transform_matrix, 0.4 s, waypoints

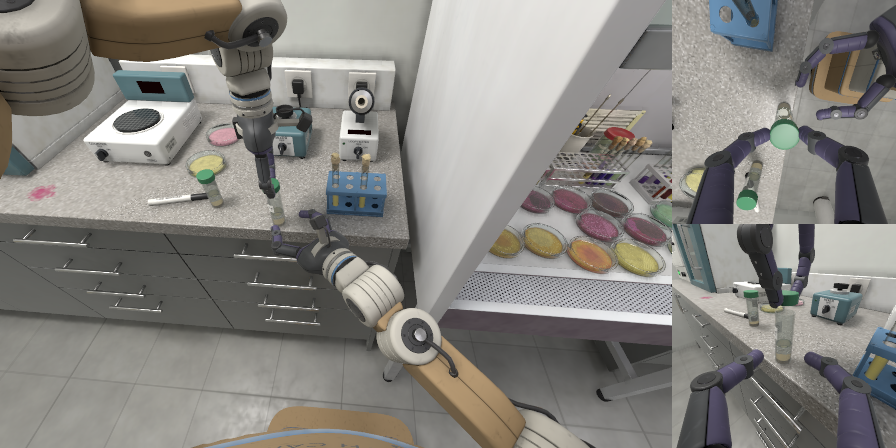R 457 126 54, 71 67 -21, 68 -73 0, 47, tips 0 -32 146, 0 32 147. L 500 165 118, 0 0 -100, -98 -19 0, 29, tips 0 24 146, 0 -22 145. Camera 98 7 480, 65 5 -76, 8 -100 0
right matrix: 0.155 0.682 0.715 0.457 0.144 -0.732 0.666 0.126 0.977 0.000 -0.212 0.054; gripper: 0.047; thumb: 0.000 -0.032 0.146; index: 0.000 0.032 0.147
left matrix: 0.189 -0.982 -0.004 0.500 -0.982 -0.189 0.001 0.165 -0.001 0.003 -1.000 0.118; gripper: 0.029; thumb: 0.000 0.024 0.146; index: 0.000 -0.022 0.145

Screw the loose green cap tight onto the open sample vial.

right matrix: 0.155 0.682 0.715 0.457 0.144 -0.731 0.667 0.126 0.977 0.000 -0.212 0.054
left matrix: 0.189 -0.982 0.000 0.501 -0.982 -0.189 0.000 0.163 0.000 0.000 -1.000 0.109; gripper: 0.014; thumb: 0.000 0.014 0.143; index: 0.000 -0.008 0.141
